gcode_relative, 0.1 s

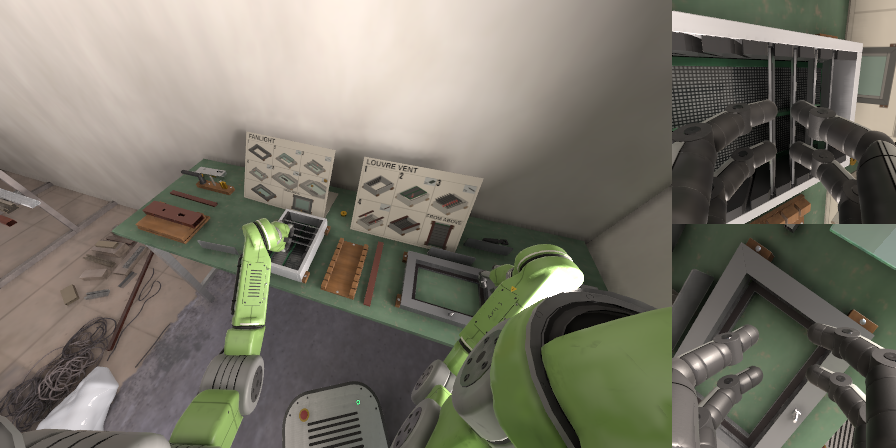R 294 -510 139, 20 -30 -93, -98 -14 -17, 36, tips 18 -26 147, 18 26 147, -18 26 147, -18 -26 147. L 633 78 97, 59 -14 -79, 70 -41 59, 9, tips 18 12 146, 18 -13 145, -18 -13 147, -18 13 146. Base. Camera 109 -15 744, 64 -12 -76, -18 -98 0

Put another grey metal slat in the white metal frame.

T1 G91 G1 X0.0 Y0.0 Z0.0 A0.0 B0.0 C0.0 S35.5
T2 G91 G1 X3.1 Y19.6 Z5.8 A1.0 B1.5 C0.7 S15.8
